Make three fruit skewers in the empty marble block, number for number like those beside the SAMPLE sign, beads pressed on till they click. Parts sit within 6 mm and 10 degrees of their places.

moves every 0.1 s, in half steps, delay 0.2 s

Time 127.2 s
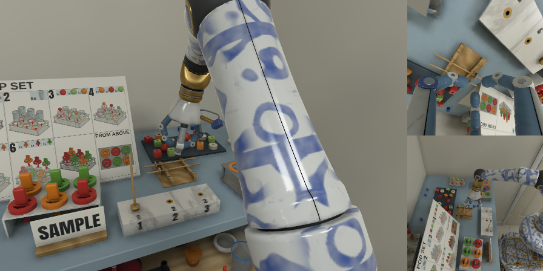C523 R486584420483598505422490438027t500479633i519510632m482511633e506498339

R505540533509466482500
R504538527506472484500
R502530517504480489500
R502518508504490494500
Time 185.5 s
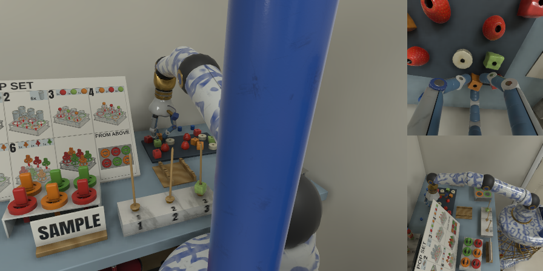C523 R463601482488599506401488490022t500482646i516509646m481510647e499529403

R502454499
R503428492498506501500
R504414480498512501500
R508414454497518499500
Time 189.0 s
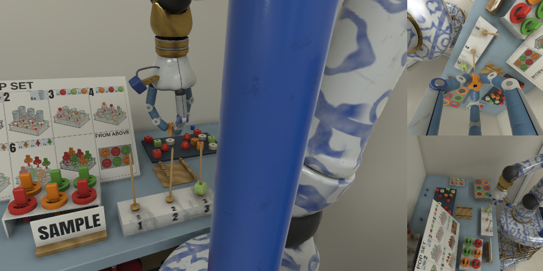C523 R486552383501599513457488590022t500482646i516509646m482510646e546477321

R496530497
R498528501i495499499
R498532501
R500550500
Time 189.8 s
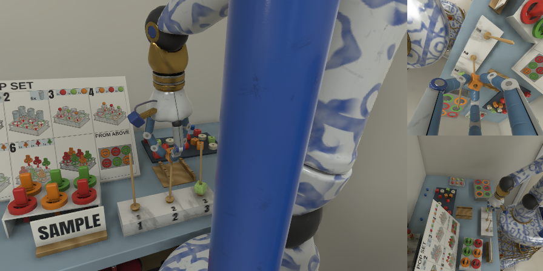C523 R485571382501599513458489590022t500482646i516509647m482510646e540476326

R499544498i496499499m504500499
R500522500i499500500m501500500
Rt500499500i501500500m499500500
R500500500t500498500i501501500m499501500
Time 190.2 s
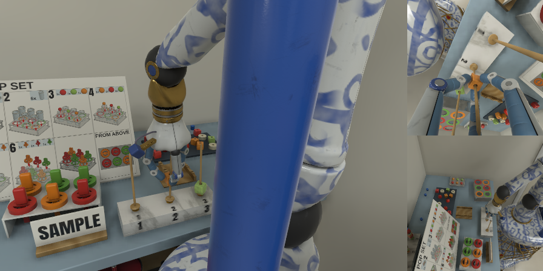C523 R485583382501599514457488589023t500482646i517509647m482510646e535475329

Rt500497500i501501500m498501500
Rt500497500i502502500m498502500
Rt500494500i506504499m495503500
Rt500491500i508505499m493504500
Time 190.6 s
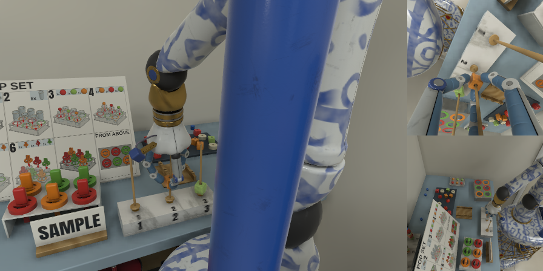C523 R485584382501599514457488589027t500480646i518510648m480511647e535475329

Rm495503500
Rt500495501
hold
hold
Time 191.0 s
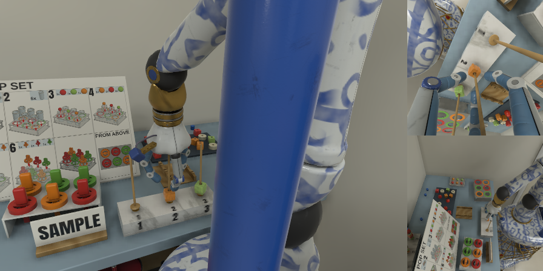C523 R485584382501599514457488589045t500470646i526515647m474515647e535475329

R500478500
R500452500
R500422500
R500406500e543506479
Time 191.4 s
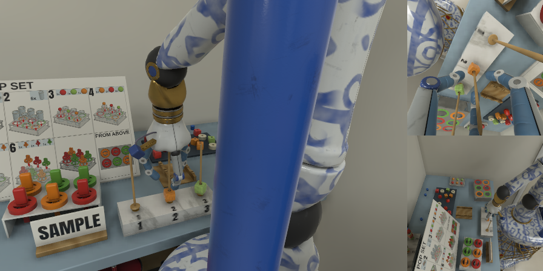C523 R485579382500599514457488589045t500470647i526515647m473515647e537476327

R500408500
R502422504t500503500i498498500m503499500
R500444522498492496500t500504499i496497499m504498499
R497466548497482495500t500510497i488493496m512493496
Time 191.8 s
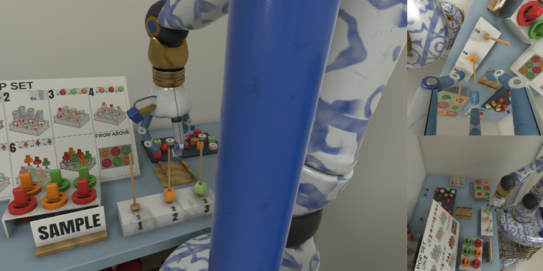C523 R485561382500599514457487589044t500470647i526515647m474515647e545477323

R493486577496474493500t500502499i498499499m502499499
R490496598496470493500t500498501i502502501m498501501
R487504606497468495500i505503502
R486510607496466495500
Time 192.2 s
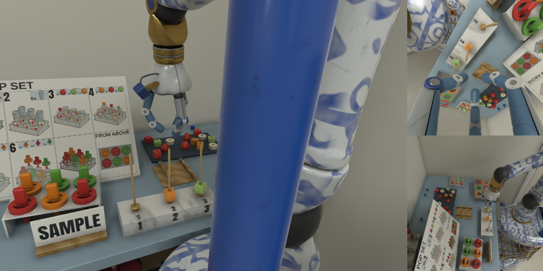C523 R483556396502599511442492581033t500475646i521512645m479512645e535475330

R483514602496464497500
R481516598499462498500
R480516592500462500500
R480518587498462501500
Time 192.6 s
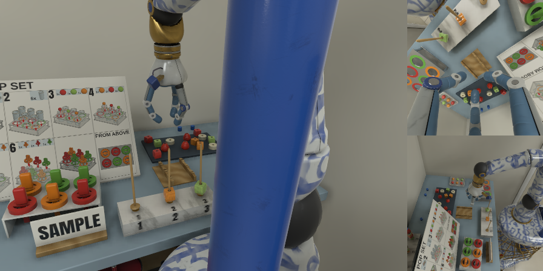C523 R480559418501600508423496564038t500473647i524514646m477513646e519477344

R479520584499462503500
R477520580501462502500
R476520579502462504500
R473524578500462504500
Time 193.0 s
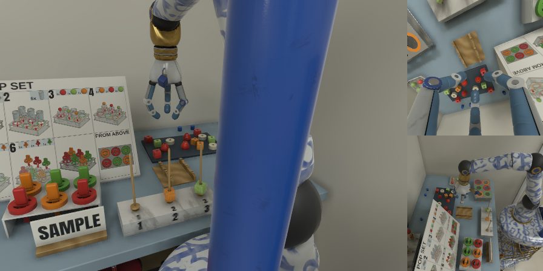C523 R475562435499600506409496541038t500473647i524514646m477513646e508483358

R471526577501464506500
R470528575504464507500
R467530574504462509500
R464536576504462509500
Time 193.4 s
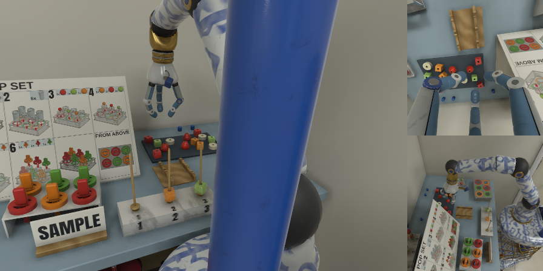C523 R469567451494600505401493515038t500473647i524514646m477513646e503492373

R460544577504464509500
R457554577505466511500
R457564572505468511500
R461570561507474510500
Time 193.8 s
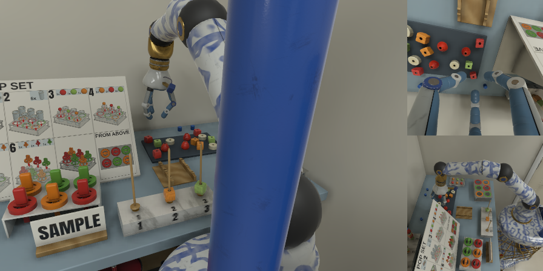C523 R461576467486599504402487488038t500473647i524514646m477513646e500507389

R472562543505482506500
R485546525504488505500
R493528512
R495512504
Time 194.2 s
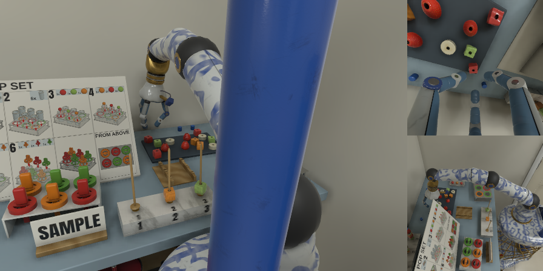C523 R455588476482598505405483474038t500473647i524514646m477513646e498521398

R498502501
R500500500
hold
hold
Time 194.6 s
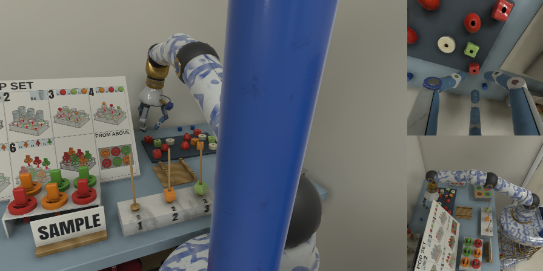C523 R454590477481598505405483473038t500473647i524514646m477513646e498522399

hold
R500514500
R501530497500498500500
R501542497
R500542500
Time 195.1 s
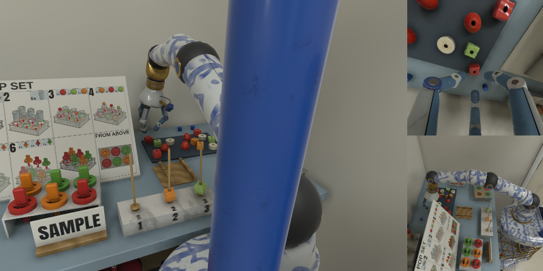C523 R454593477481598505405483473038t500473647i524514646m477513646e498522399

R500534500
R500524500
hold
R500504500
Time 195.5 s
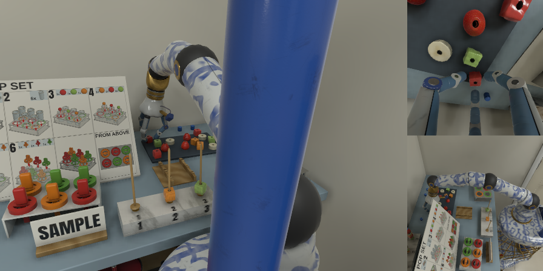C523 R454600477481598505405483472038t500473647i524514646m477513646e498524400

hold
Rt500505500i496498500m504498500
hold
R500500500t500505500i496498500m504498500
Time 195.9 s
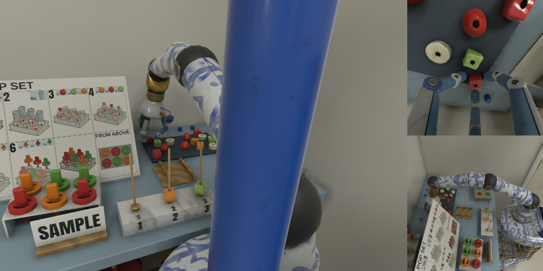C523 R454601477481598505405483472037t500474647i523513646m477513646e498524400

Rt500505500i496498500m504498500
Rt500505500i496498500m504498500
Rt500505500i496498500m504498500
Rt500499500i501500500m504497500
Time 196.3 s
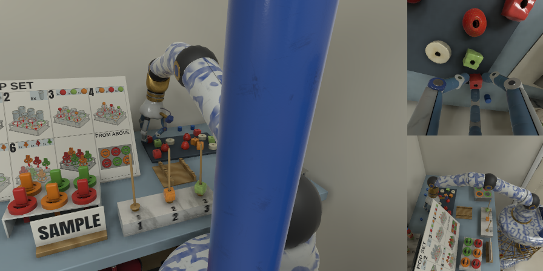C523 R454601477481598505405483472026t500480647i519511647m482511646e498524400

Rt500502499i498498499m501499499
Rt500505498i495496498m504498498
Rm502499499
Rm502499499
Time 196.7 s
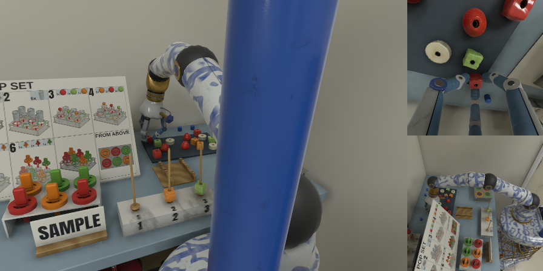C523 R454601477481598505405483472023t500481647i518511647m484509646e498524400

hold
hold
hold
R500476500
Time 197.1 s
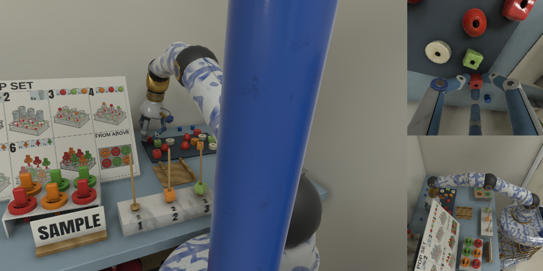C523 R454601477481598505405483472023t500482647i518511647m484509646e498524400

R502446499
R504416498
R504398494500498500500
R508390485500494500500
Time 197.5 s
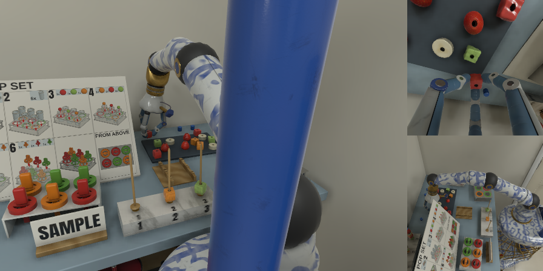C523 R454591476481598505405483472023t500482647i518511647m484509646e498521399

R514390473499492498500e506460477
R524398457497490499500e511442463
R530408443497486499500
R538422428499482498500
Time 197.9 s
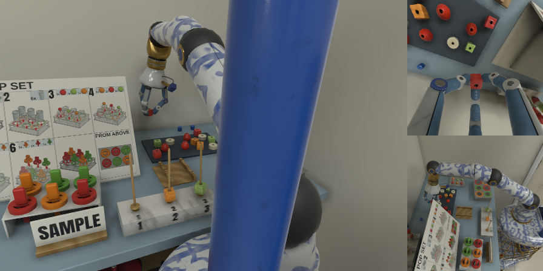C523 R457569471481598505407483467023t500482647i518511647m484509646e500512393

R544434416499480498500
R548448407497476499500i496495497
R551458404497474499500
R552470401496474497500
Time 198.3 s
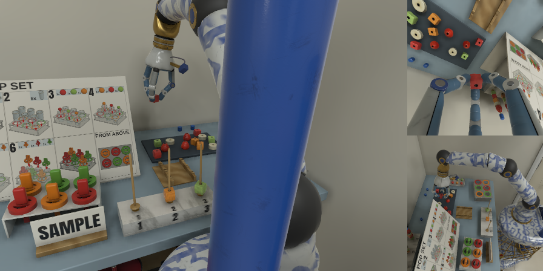C523 R466555455480598502412483455022t500482647i518511647m484509646e508493378

R554476400496472497500
R555484399497472499500
R555488398497472499500
R554494396497474499500
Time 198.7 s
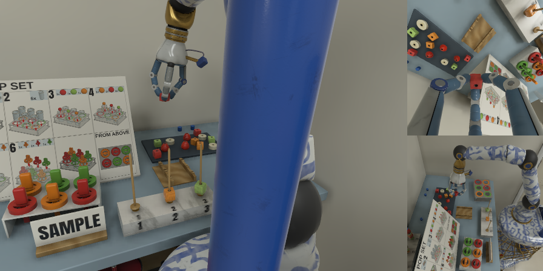C523 R479549432481598498424484437022t500482647i518511646m484509646e518481360

R555498398497474499500
R556502397497476499500
R555504398497480499500
R555508398497482499500
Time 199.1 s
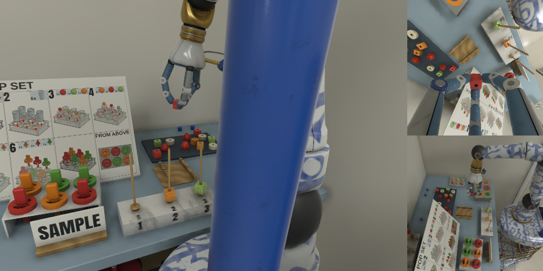C523 R489548413481598495435484426022t500482647i518511646m485509646e527476340

R551512404497484499500
R541512424497488499500
R528510448497492499500
R515508471
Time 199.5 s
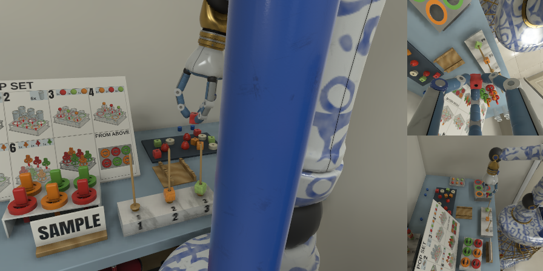C523 R499550394481598493443483419022t500482647i518511646m484509646e535476322

R506504486
hold
hold
hold
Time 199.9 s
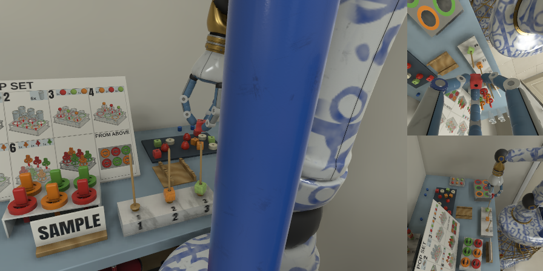C523 R501551390482598492444483419022t500482647i518511646m484509646e537476318

hold
hold
Ri496496499
hold
hold
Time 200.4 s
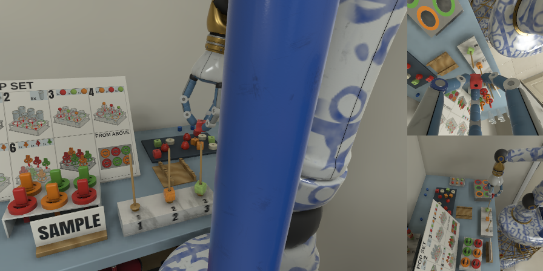C523 R501551390482598492444483419022t500482647i518511646m485509646e536476319

R504518500
R507534501
R505536502
R503532501
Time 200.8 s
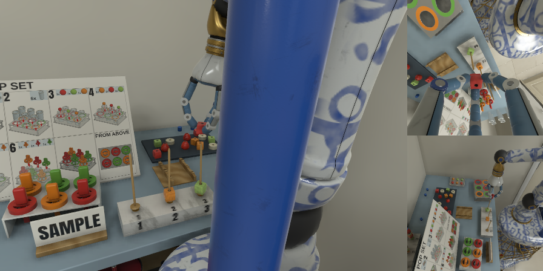C523 R502556390482598491444483419022t500482647i518511647m485509646e536476319

R500530500
R500532500
R500548500
R501568502
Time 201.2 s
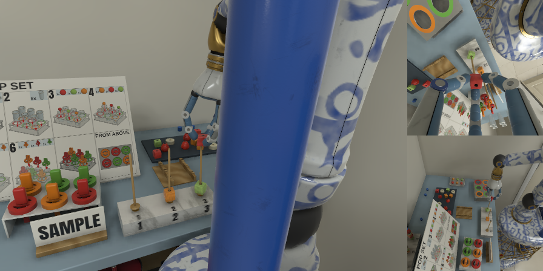C523 R502562390482598492444483419022t500482647i518511647m485509646e536476321

R501582502500498500500
R503584501
R503566501
R503544501t500503499i497497499m501500500
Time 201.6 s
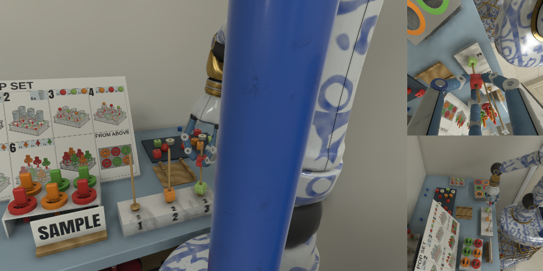C523 R502578391482598491445482418022t500482647i518511647m485509646e533475329

R500522500t500501500i499499500
Rt500499500i501500500m499500500
R500500500t500499500i501501500m499500500
Rt500498500i502501500m498501500
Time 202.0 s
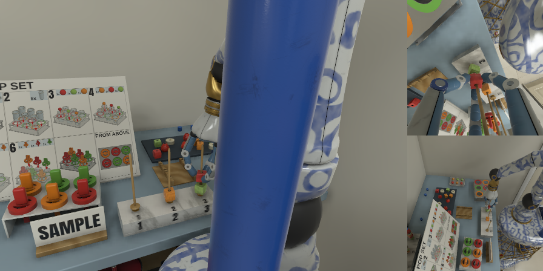C523 R502584391482598491445483418024t500481647i519511647m484510646e531475332

Rt500498500m497502500
Rt500494499i504502499m495503500
Rt500490499i507504499m491505500
Ri506503499
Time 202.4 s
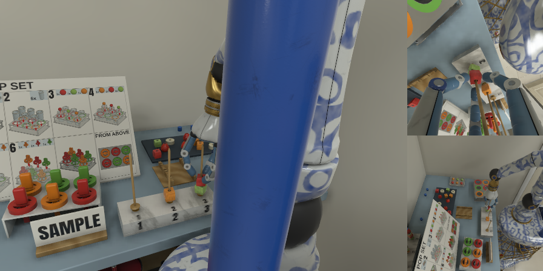C523 R503584391482598491445483418030t500477647i521513647m481511646e531475332

hold
Rt500499500i501500500
hold
hold
hold
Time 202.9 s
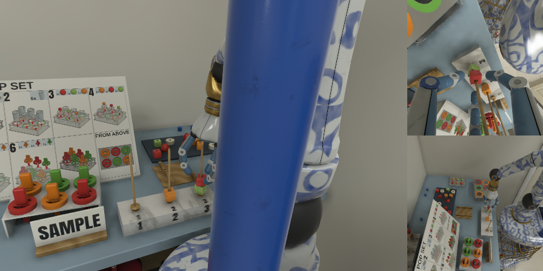C523 R503584391482598491445483418045t500469646i526515646m474515646e531475332

R500476500
R500448500
R500418500
R500402500
R500408500
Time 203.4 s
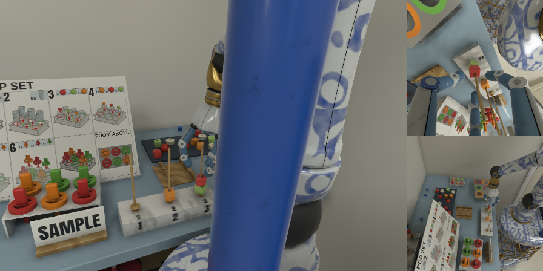C523 R502571391482598492445483418045t500470646i526515646m474515646e534475326

R500426504497502499500t500502500i498499500m502499500
R500450527499508498500t500503499i496498499m504498499
R499470552501516497500t500512496i485491494m514491494
R497484580501522497500t500501500i499499500m501499500
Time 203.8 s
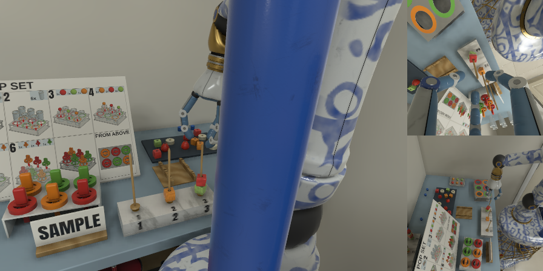C523 R502558393482598492443483420042t500471646i525514646m475515646e536476322

R496492602503526496500t500508498i491495497m509495497
R497496613504528498500t500495502i506504503m494504503
R495500614505530497500
R495504614505532497500
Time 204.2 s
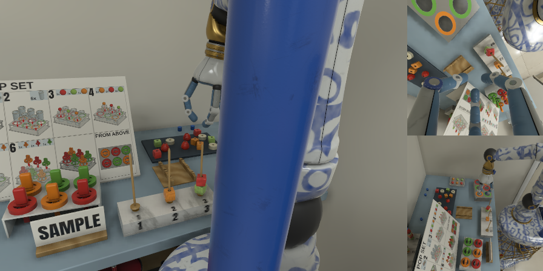C523 R502556412483599496429485431026t500478645i517510644m483510644e530476337

R495506614505532497500t500498501
R497510613506532499500
R497514613508532498500i501500500
R495518614508532498500
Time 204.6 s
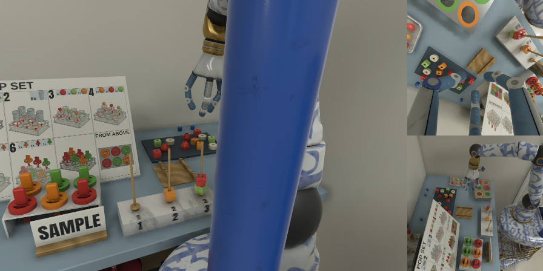C523 R501557436485599502415488448039t500472647i523514646m476514646e523480356

R495522612507530501500
R495528609507528501500
R497534608507526501500
R496542606507524501500
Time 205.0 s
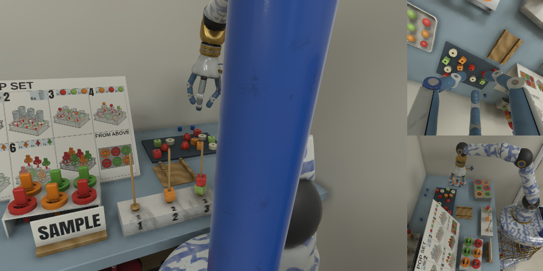C523 R500562462487599509405490469039t500472647i524514646m476514646e518489374

R496550605507520501500
R496558597505518502500
R496568591505516502500
R496578582505512502500
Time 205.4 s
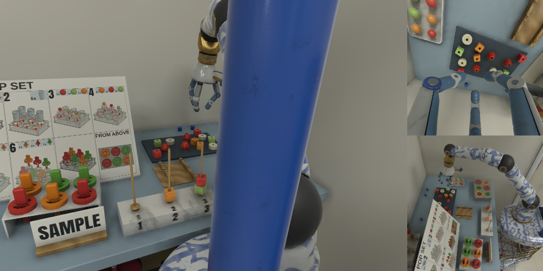C523 R499573483488599512402491483039t500472647i524514646m476514646e516504392

R497582571505510502500
R498570550
R499550530503504501500
R499528516
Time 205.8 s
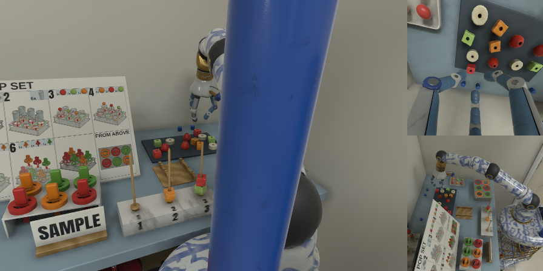C523 R498588496489598515401490488039t500472647i524514646m476514646e515523405

R499512507
R499504503
hold
hold
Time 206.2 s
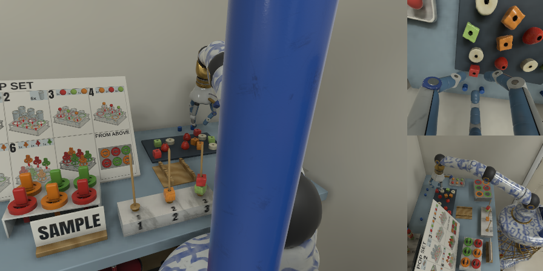C523 R498591497489598515401490489039t500472647i524514646m476514646e516527407

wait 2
R500512504502500499500
R502526508503502501500
R501536506
R501538502
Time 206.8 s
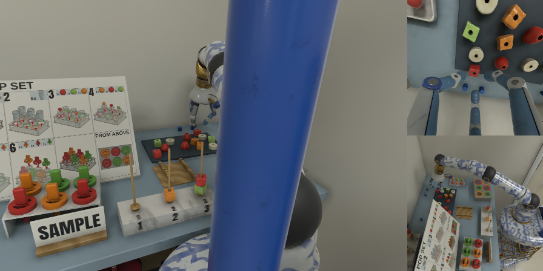C523 R498593498489598516401490489039t500472647i524514646m476514646e515528407

R500532500
R500522500
hold
hold
